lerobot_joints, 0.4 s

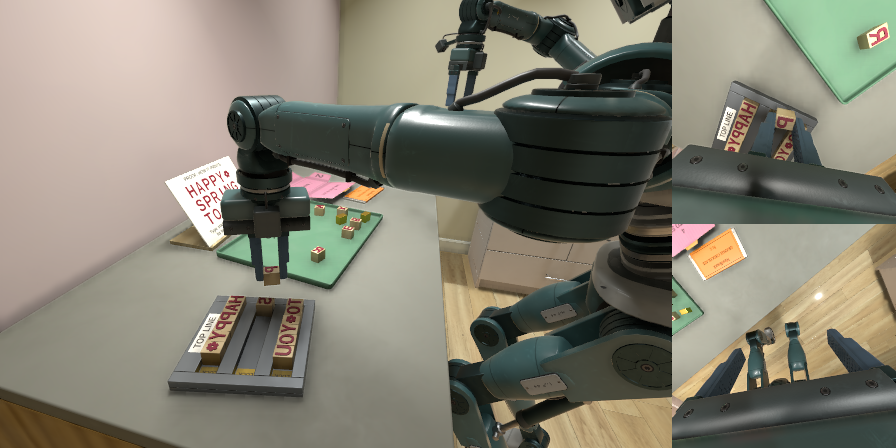R joints 127 37 -99 104 -58 96 -114, 394 -136 277, 0 0 -100, 0 -100 0, 110. L joints 90 88 -91 92 -90 88 -35, 380 539 71, 0 0 -100, -62 -78 0, 23. Torso joints 334. Base. Camera 60 784 338, 57 -70 -43, -77 -64 3
{"right_j1.pos": 127.1, "right_j2.pos": 37.2, "right_j3.pos": -99.3, "right_j4.pos": 104.2, "right_j5.pos": -58.3, "right_j6.pos": 96.1, "right_j7.pos": -113.8, "right_grip.pos": 100, "left_j1.pos": 89.5, "left_j2.pos": 88.4, "left_j3.pos": -91.3, "left_j4.pos": 92.1, "left_j5.pos": -89.9, "left_j6.pos": 88.0, "left_j7.pos": -35.0, "left_grip.pos": 21, "t1.pos": 333.8, "forward.pos": 0.0, "left.pos": 0.0, "turn_left.pos": 0.0}

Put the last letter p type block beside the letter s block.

{"right_j1.pos": 127.1, "right_j2.pos": 37.2, "right_j3.pos": -99.3, "right_j4.pos": 104.2, "right_j5.pos": -58.3, "right_j6.pos": 96.1, "right_j7.pos": -113.7, "right_grip.pos": 100, "left_j1.pos": 86.8, "left_j2.pos": 91.7, "left_j3.pos": -92.1, "left_j4.pos": 88.4, "left_j5.pos": -90.0, "left_j6.pos": 84.5, "left_j7.pos": -55.0, "left_grip.pos": 11, "t1.pos": 333.8, "forward.pos": -0.2, "left.pos": -0.1, "turn_left.pos": 0.0}
